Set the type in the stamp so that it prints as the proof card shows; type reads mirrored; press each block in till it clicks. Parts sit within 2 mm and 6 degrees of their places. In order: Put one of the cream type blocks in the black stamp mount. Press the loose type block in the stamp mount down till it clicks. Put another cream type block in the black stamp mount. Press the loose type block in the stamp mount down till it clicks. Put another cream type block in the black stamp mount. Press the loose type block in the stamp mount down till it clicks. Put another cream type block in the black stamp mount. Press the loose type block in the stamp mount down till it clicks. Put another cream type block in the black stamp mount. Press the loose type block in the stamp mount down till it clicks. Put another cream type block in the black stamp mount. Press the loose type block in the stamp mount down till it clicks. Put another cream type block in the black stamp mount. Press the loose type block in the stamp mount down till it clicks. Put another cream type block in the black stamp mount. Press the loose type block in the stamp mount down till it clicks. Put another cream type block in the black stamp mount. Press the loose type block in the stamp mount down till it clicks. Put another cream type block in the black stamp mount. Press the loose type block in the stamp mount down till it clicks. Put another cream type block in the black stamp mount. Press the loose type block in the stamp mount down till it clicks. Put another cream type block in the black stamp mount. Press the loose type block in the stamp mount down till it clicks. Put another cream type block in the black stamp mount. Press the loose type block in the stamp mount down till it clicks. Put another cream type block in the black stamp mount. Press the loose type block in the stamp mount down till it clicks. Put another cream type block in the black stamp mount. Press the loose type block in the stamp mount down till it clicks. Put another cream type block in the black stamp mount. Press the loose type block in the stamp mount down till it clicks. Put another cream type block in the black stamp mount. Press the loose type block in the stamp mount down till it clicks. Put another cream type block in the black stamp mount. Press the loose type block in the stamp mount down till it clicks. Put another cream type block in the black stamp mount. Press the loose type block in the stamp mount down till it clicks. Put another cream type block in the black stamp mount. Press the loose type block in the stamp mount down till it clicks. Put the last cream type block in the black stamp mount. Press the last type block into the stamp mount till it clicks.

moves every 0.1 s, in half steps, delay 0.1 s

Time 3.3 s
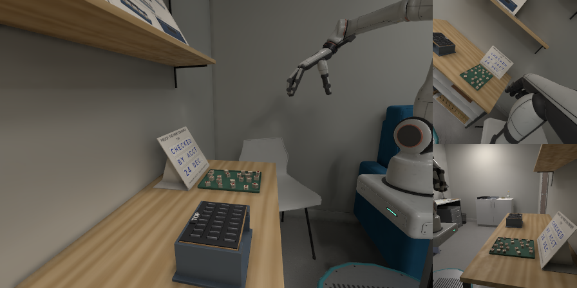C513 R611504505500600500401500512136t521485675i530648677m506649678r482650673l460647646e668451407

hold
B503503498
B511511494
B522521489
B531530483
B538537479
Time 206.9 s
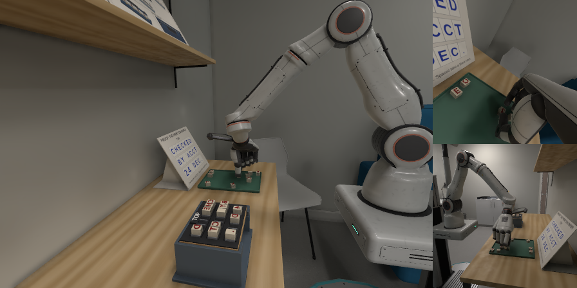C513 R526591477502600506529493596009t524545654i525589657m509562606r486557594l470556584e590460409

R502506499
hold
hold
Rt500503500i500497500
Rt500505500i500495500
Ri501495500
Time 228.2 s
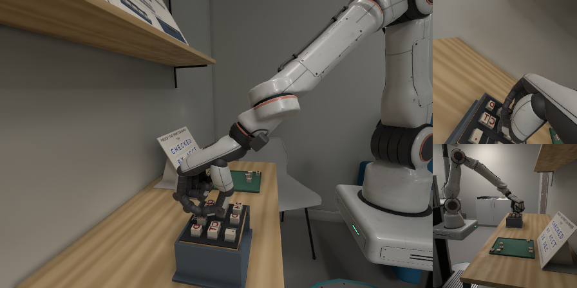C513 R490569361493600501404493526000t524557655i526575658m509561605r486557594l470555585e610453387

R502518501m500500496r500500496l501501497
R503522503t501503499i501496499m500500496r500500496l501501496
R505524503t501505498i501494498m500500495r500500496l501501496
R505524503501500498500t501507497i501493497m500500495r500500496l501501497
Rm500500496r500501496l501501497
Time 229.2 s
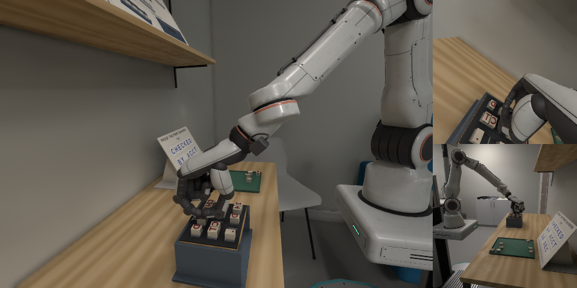C513 R490570361493600501404493526000t524557653i527574655m509562593r486559582l469558575e609453386

R504492507m500502498r499502498l500501498
R502486514m500502498
R499482533498498494500r500502499
R496480555497496488500t501506498r500501499
R494484576496494485500t501502499i501499498m500500503r500499502l501499502
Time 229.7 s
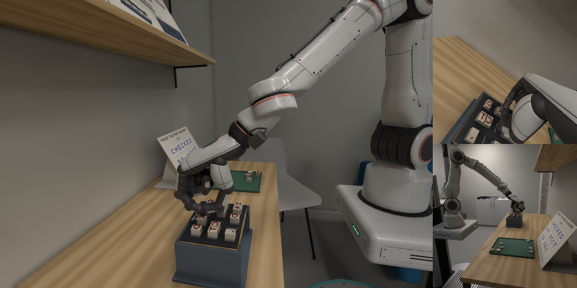C513 R490567366497600501403497526000t524557654i527573656m509564589r486561580l469560572e611452389

R493488589496490485500t500494501i499508500m500499506r500496505l501497507
R493494595498486484500t500489501i498514501m500498513r500497512l502496508
R493496597498484486500t500489501i498513501m500499507r500499506l501498508
R494500595499482488500r500500503l500499505
R496502600501478489500m499500503r500500503
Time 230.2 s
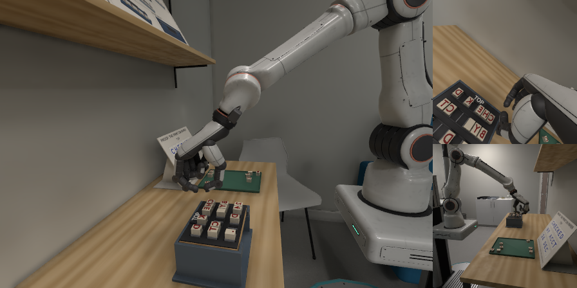C513 R489566389512599498402513514007t525546655i525588657m509562600r486557589l470556582e607453394

R496504609502476491500m499500503l500500502
R494510618502476493500m500500503r500500503
R495514621501474496500m500500503r500500502l501500501
R498516625502474499500
R498520625502474501500
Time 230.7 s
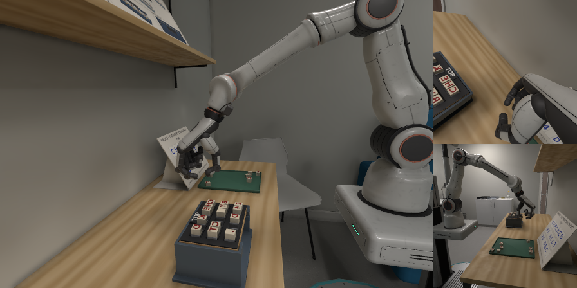C513 R488568420519598501402519490009t524545655i525589657m509562604r486557593l470555585e597457403

R498526623501472504500
R500534622500472508500
R502536607499476511500
R503540588497480513500
R505540563496482518500
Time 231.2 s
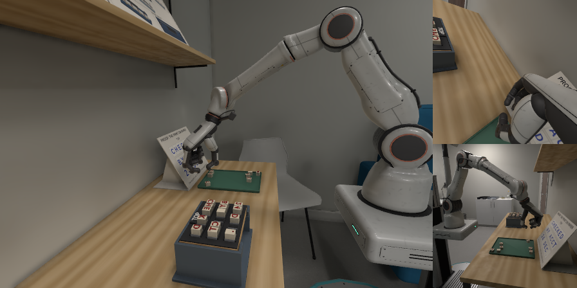C513 R487577451512599504407513466009t525545655i525589657m509561605r486557594l470555585e587464419

R506538538493488521500
R507528519493494519500
R506516507494498516500
R504506501495500514500
hold
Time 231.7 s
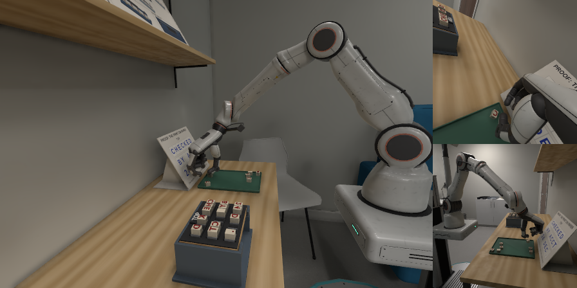C513 R487584458496600498409495458009t525545655i525589657m509561605r486557594l470555585e587467425

hold
hold
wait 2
R501500498
R501500496
hold
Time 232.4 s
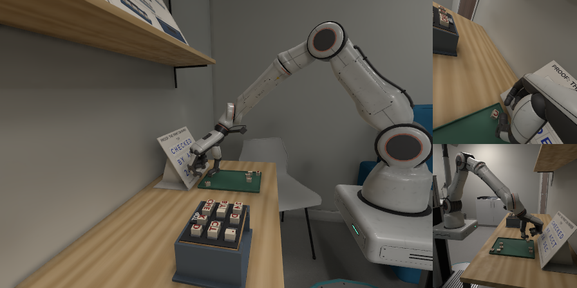C513 R487585458494600497409493458009t525545655i525589657m509561605r486557594l470555585e587467425

hold
hold
R507504496
R512512491500498500500
R512518491
R509520494
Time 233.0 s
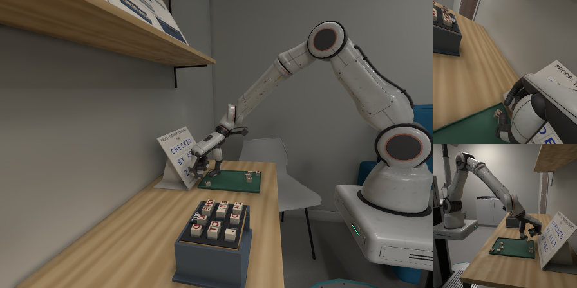C513 R488587457494600497410493458009t525545655i525589657m509561605r486557594l470555585e587467425

R505520495
R503516497
R502510499
R502504499
hold
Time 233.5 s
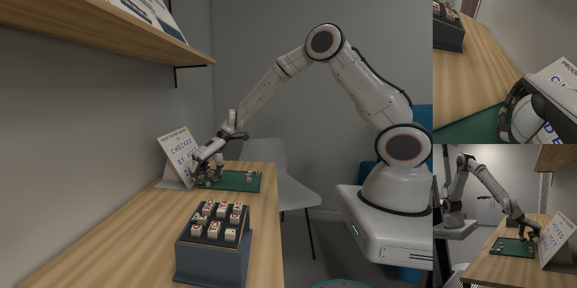C513 R489592456494600497410493458009t525545655i525589657m509561605r486557594l470555585e586468426

hold
Rt500503500i500497500
Rt500505500i501495500
Ri501495500
Rt500503500i501495500
Rt500498499i500499499
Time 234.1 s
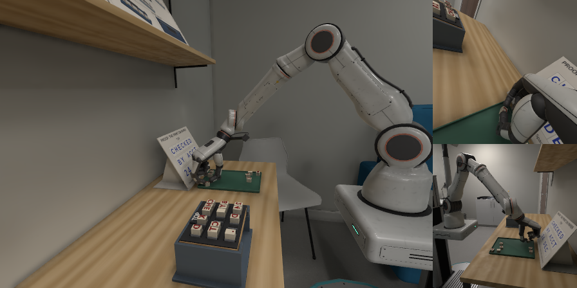C513 R489591456494600497410493458003t525549655i526585657m509562605r486557594l470555585e586468426

Rt500501498i500497498m500500499r500500499l500500498
Rt500502498i500497498m500500496r500500496l500500497
Rt500503499i500496499m500500495r500500496l501500496
Rt500504499m500500495r500500496l501501496
Rt501505499i501495498m500500496r500500496l501501496
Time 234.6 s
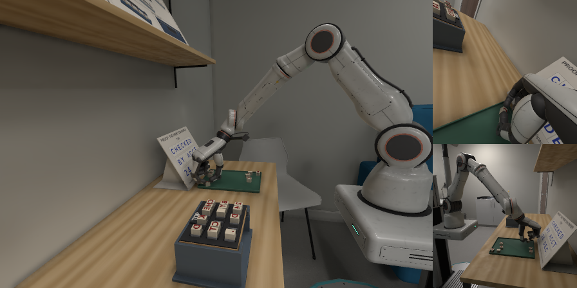C513 R489591456494600497410493458003t524548654i525584657m509562600r486557589l470556580e586468426

Rt501506498i501494497m500500496r500501496l500501497
Rm500500496r500501496l500501497
R502492499t501507497i501493497m500500496r500501497l500501497
R501480498t501508497m500501496r499501497l500501497
R501460489503502495500
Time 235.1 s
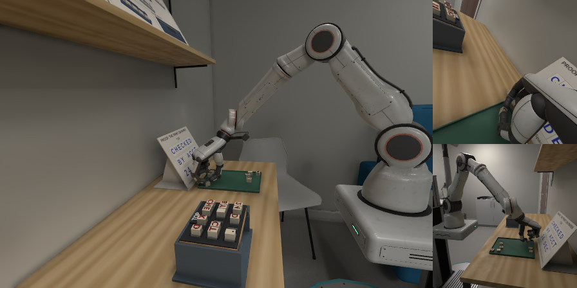C513 R489590456494600497410493458003t524548654i525583657m509562593r486558583l469558575e586467425

R501442473505504488500m500501497r500501497l500501498
R501428444507508481500
R504424414509512479500i501492496m500501498r500502498l500501498
R508430390507518481500
R511444379506524484500
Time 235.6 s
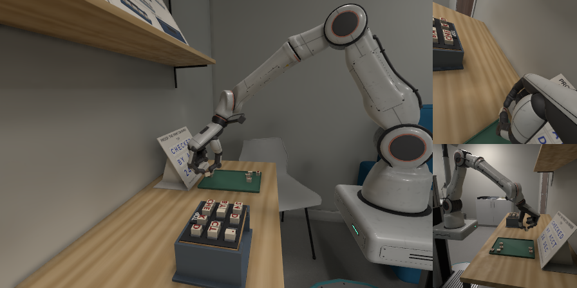C513 R491573439509600503406510467004t525548655i525583657m509564589r486560580l469559572e595458410

R511456373503526487500
R511464373501526489500
R513472372500526492500
R515478370499526496500
R517484369498526499500
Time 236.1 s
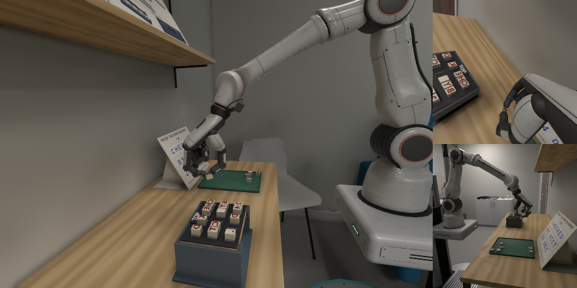C513 R494564404519598502402519492004t525548655i525583657m509564589r486560580l469559572e607453397

R515488372496524501500
R517494377497524505500
R518496383498524507500
R516500390498522509500
R515504403499520513500
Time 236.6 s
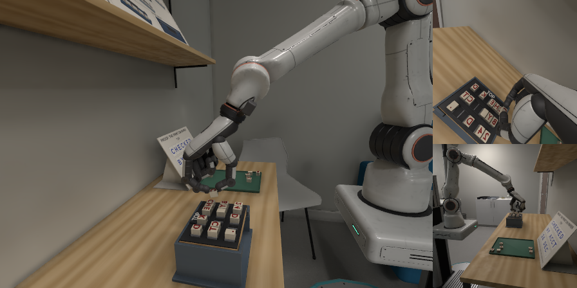C513 R498562372513599499402513515004t525548655i525583657m509564589r486560580l469559572e614451391

R515508424500516516500
R513508447501512518500
R510508468503508518500
R508506485503502518500
R505504495501500512500
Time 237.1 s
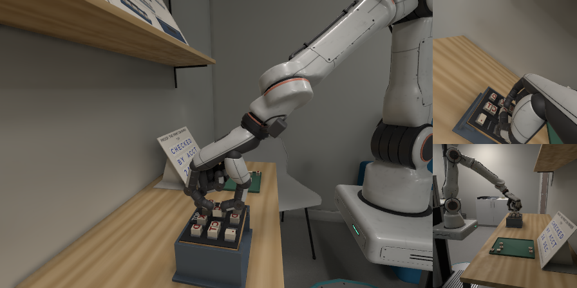C513 R499565358496600502403496525004t525548655i525583657m509564589r486560580l469559572e618451389

R504502499499500504500
hold
hold
hold
hold
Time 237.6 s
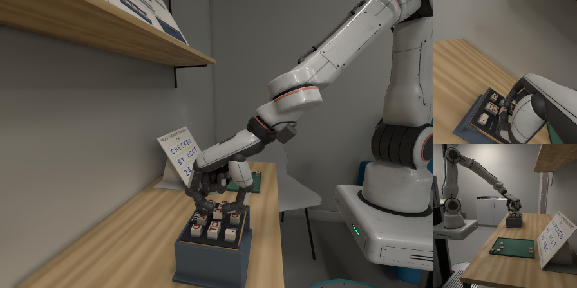C513 R499565358494600501403494525004t525548655i525583657m509564589r486560580l469559572e618451389

R501498504
R500498506
hold
hold
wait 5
R502498501501502502500
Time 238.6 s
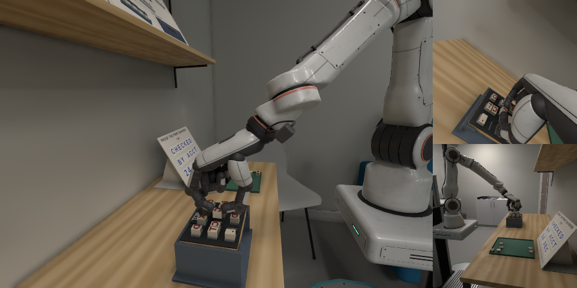C513 R499565359494600501403494525004t525548655i525583657m509564589r486560580l469559572e618451389

R500500500500502500500
R499502498498502499500
R498502501495502497500
R500502500
R501506502498500499500
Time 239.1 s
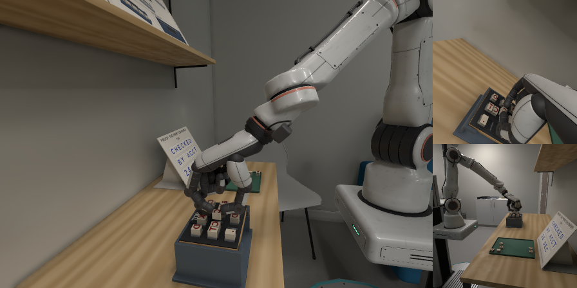C513 R499566358495600499404496527004t525548655i525583657m509564589r486560580l469559572e617451389

R502512501
R502512501
R501510502
R501506502
hold
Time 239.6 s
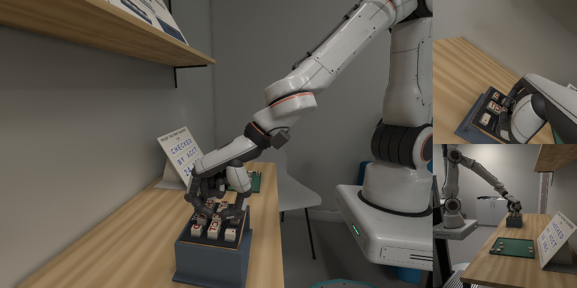C513 R499569358496600499404496527004t525548655i525583657m509564589r486560580l469559572e615451388

hold
hold
R501500502t500508496r499501499
R501502502
R502504501
R502504501
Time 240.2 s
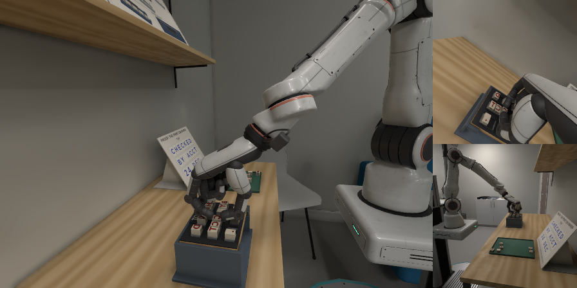C513 R499570358496600499404496526004t524548654i525584657m509564589r485561579l469559572e615451388

R502504501
R503504503
hold
hold
R501500502t500506498i501494498
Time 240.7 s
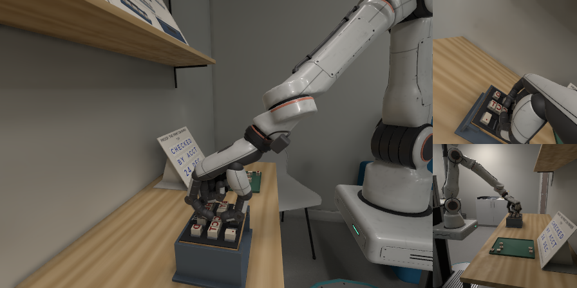C513 R499570358495600499404496527004t524548654i525583656m509564589r485561579l469559572e615451388

R501498502t500502499i500498499
Rt500499500i500501500
R503494503t500498500i500502500
R503488503502500501500
R505484503505500505500t500504500i500497500m500498516r501496514l502496513
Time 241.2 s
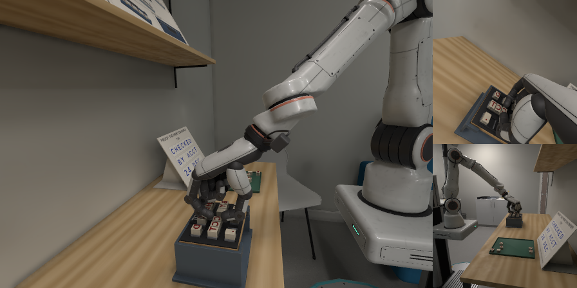C513 R499569358495600500404496527007t524546655i525585657m509564589r485561579l469559572e616451388

R503488503t500506500i500495500
R502494501502500501500i500495500l501498509
Rt501504500i501495500
R502500501i501495500
R501502502t500503500i501495500
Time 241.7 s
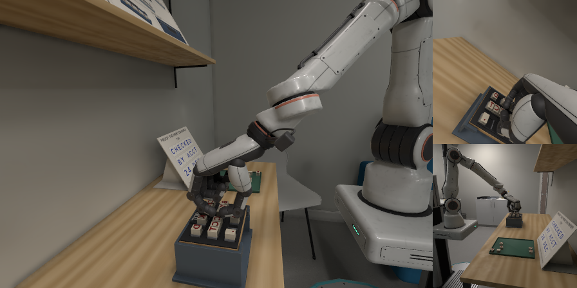C513 R499568358494600502404493526000t525554655i526578657m509562605r486557593l470555585e617451388

R501502502t500504500i500496500
R501504502t500504500
R502506501t500504500
R502512501t500502499i501496498
R502518501m500500497r500501497l500501497
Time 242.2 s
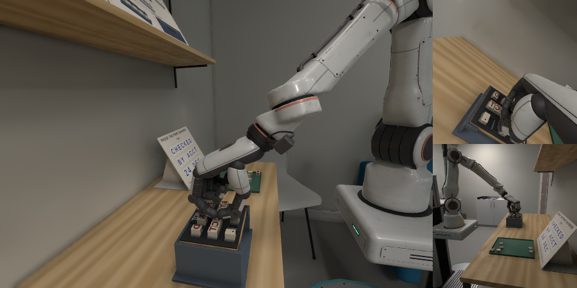C513 R499569358493600502404493526000t524557655i527575657m509562605r486557593l470555585e616451388

R503522503t500502498i500495498m500500496r500500496
R505526503t501505498i501494498m500500495r500500496l501501496
R505524503t501507497i501493497m500500495r499500496l501501496
Rt501507498m500500496r499500496
Rm500500496r500501496l500501497
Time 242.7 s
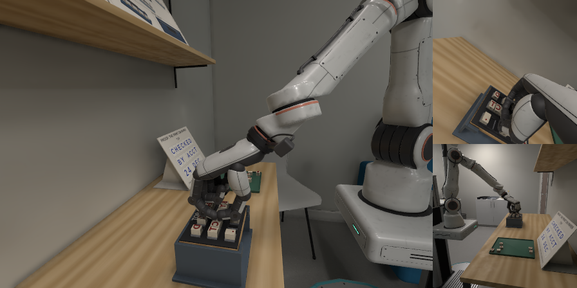C513 R499570358493600501404493527000t524557653i527574655m509562598r486557587l470557579e615451388

Rm500500496r500501496l500501497
R505520503m500500496r500501496l500501497
R505510503m500500496r500501496l500501497
R505498503m500501496l500501497
R506492507r499502498
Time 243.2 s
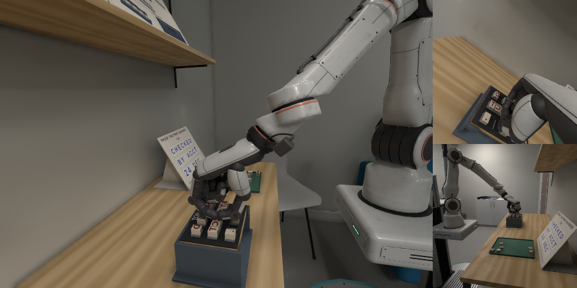C513 R499569358493600502404493527000t524557654i527574656m510562591r486559581l469559573e616451388

R508488514m500502498
R513484534500504500500r499502499
R523484556500508500500
R536486586500516500500t501502498i501498498m500500503r500500502l501499502
R543488606500524500500t500494501i499508500m499498509r500498505l502497508
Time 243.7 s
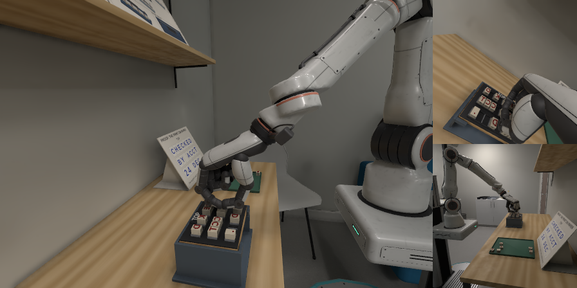C513 R504566371494600502406493533000t524557654i527574656m510564590r485560580l469559573e624450392

R548492617500536500500t500488502i498514500m499496511r500497511l501498506
R552498623502544499500t500488503i498513501m499499510r500498506l501498508
R552502623502548499500t500493500m500500507r500500503l500499506
R550502623501550498500t500498499m500500503r500500503l501499503
R549504621503550497500m500500503l500500502
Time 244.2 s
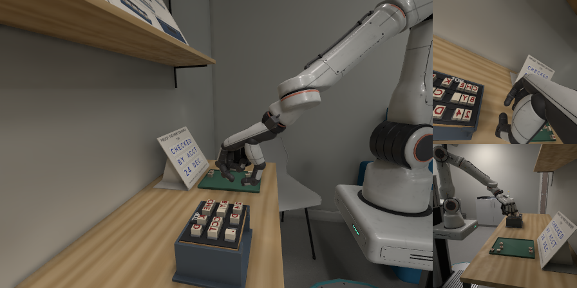C513 R518566403494600503426494567009t524545655i525589657m509561604r486557590l470555584e637451395

R549508621504550499500r500500503
R549510621504550499500m500501501r500500502
R549510621503550497500l501500500
R549512621505550497500
R549516621506552498500
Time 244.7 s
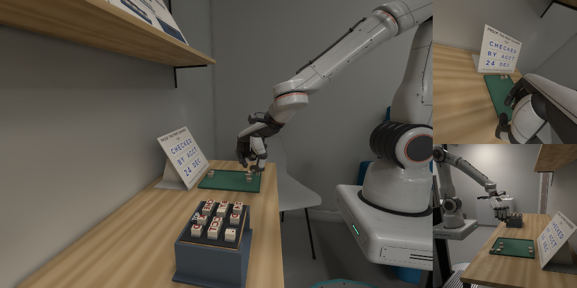C513 R531568436497600504463495593009t524545655i525589657m509562605r486557593l470555585e637451393

R549520621504552499500
R549522619504550499500
R546526618505550497500
R546532616505550497500
R539536599504546499500
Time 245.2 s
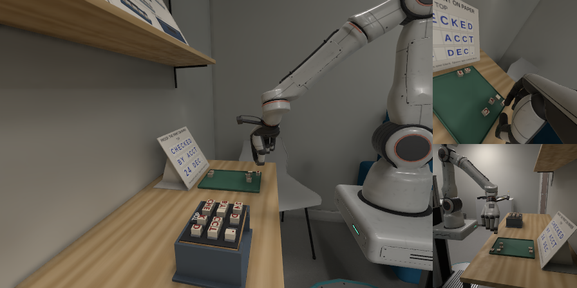C513 R545575467500600505509495600009t524545655i525589657m509562605r486557593l470555585e622451397

R532538578504538499500
R520536553506528498500
R512532530506520498500
R505520511
R501512504
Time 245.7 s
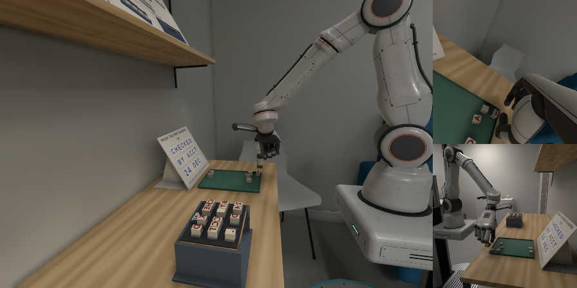C513 R550584480501600506531494595009t524545655i525589657m509562605r486557593l470555585e609453405

hold
R500502500
hold
hold
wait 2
R501500498
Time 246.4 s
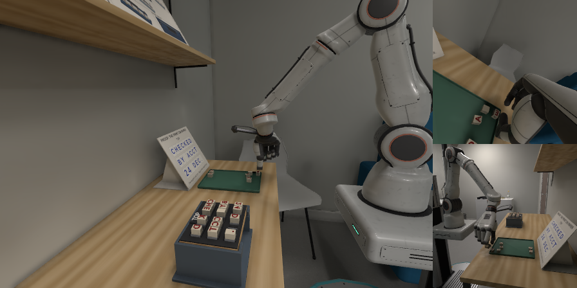C513 R550585480502600507531493595009t524545655i525589657m509562605r486557593l470555585e609453405

hold
R501500498
hold
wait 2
R496506501
R492514502
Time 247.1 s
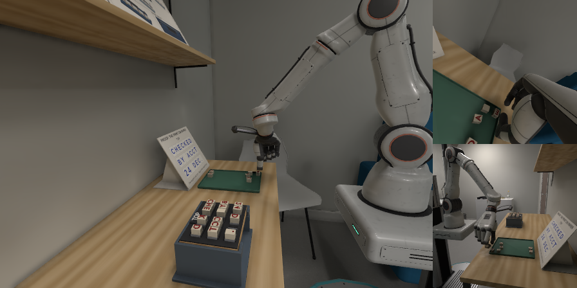C513 R550585480502600507531493595009t524545655i525589657m509562605r486557593l470555585e608453405

R492520500
R494520500
R496518501
R500514500
R502510499
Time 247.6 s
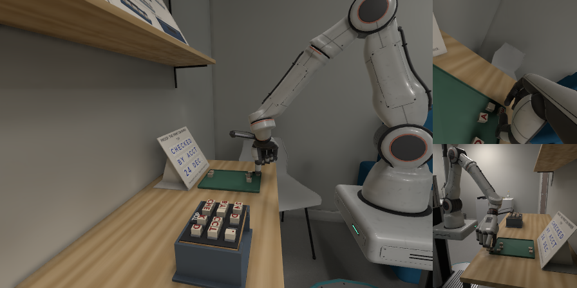C513 R548590480502600507531493595009t524545655i525589657m509562605r486557593l470555585e603455408

R502506499500500500500
hold
hold
Rt500503500i500497500
Rt500505500i500495500
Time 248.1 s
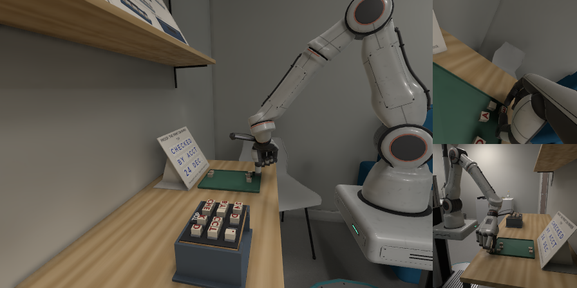C513 R548592480502600507531493595008t524546655i525589657m509562605r486557593l470555585e603455408

Ri501495500
Rt500503500i501494500
Rt500498500i500499499
Rt500501498i500497497m500500499r500500499l500500498
Rm500500496r500500496l501500496
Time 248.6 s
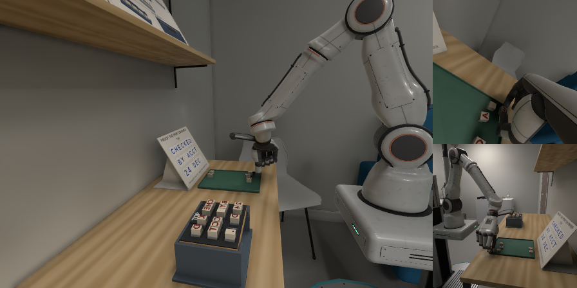C513 R548592480502600507531493595004t524548654i525584656m509562605r486557593l470555584e603455408

Rt501503499i501496499m500500495r500500496
Rt501504499m500500495r500500496l501501496
Rt501505499i501495499m500500496r500501496l500501497
R500500500t500506498i500495498m500500496r500501496l500501497
Ri501494497m500500496r500501496l500501497
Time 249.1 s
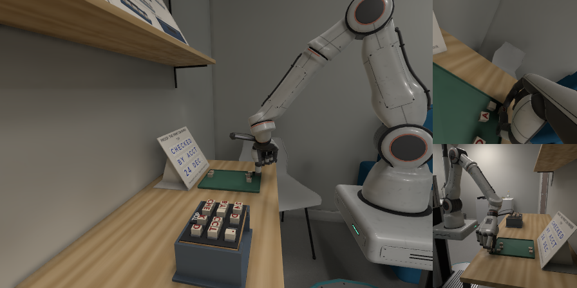C513 R548591480502600507531493595003t524548655i526583657m509562597r486558586l470557578e603455408

R500494500t501507497i501493497m500500496r500501497l501501497
R499482496t501508497i501492497m500500496r500501497l501501497
R497464488500498500500
R494450477500494500500m500501497r499501497l500501498
R486440450500486500500
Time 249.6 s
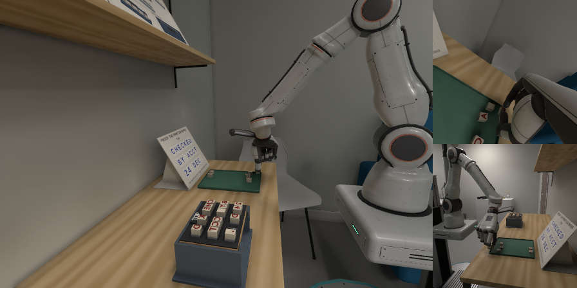C513 R547585478502600507529493595003t524548655i525583657m509562591r486559582l470558574e608453404

R479434423500478500500m500502498r499502498l500501498
R472440404498468501500
R470452396498458499500
R466462391498454499500
R466470389498456499500
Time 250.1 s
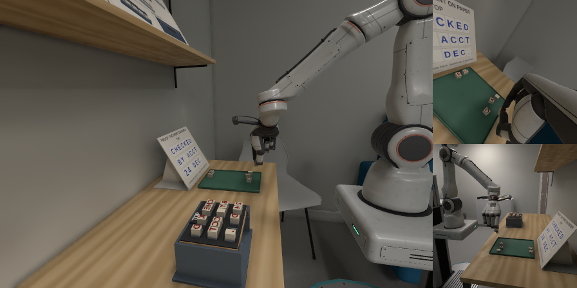C513 R539570453500600508498492600004t524548655i525583657m509564589r485560580l469559572e627450394

R465476387496456499500
R465478385496454501500
R467482387494454502500
R465486385494454500500
R465488385496456499500
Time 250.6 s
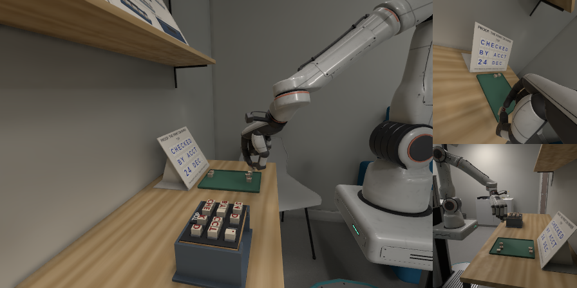C513 R529564422497600508458492590004t524548655i525583657m509564589r485560580l469559572e638451394

R462490384496456499500
R464492383494454500500
R465496385494454500500
R462496384496454501500
R462498384496456501500
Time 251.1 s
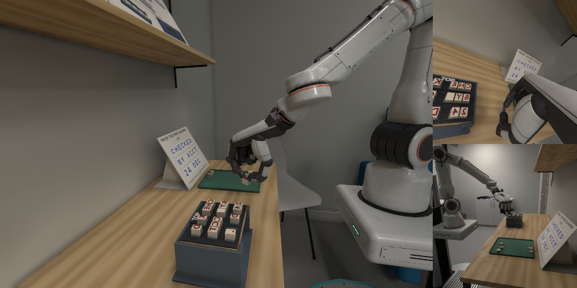C513 R519562390495600506425492566004t524548655i525583657m509564589r485560580l469559572e636451396

R462500384496454501500
R463502388494454502500
R469506401494460500500
R474506418496466499500
R480506441496474501500
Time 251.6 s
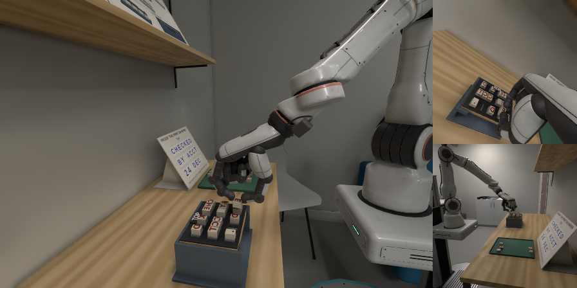C513 R510563362494600504406493533004t524548655i525583657m509564589r485560580l469559572e627450393

R488508462496484501500
R494508479496492501500
R498504492
hold
hold
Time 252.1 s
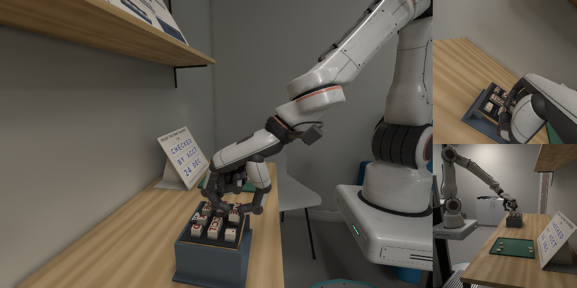C513 R508565356494600502404493526004t524548655i525583657m509564589r485560580l469559572e624450391

hold
R502500501498500501500
hold
hold
R500498500
hold
